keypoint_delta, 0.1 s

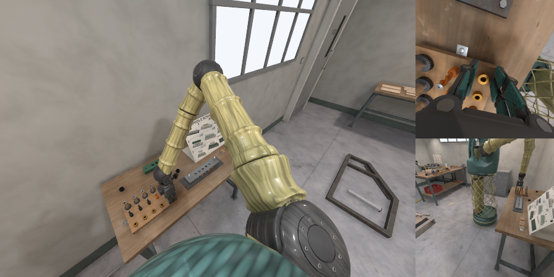R -219 793 404, 0 100 0, 66 0 -75, 36. Base. Camera 1658, 0 64 77, 100 0 0

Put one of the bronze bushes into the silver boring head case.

R500500500524501472477501526 B500500500
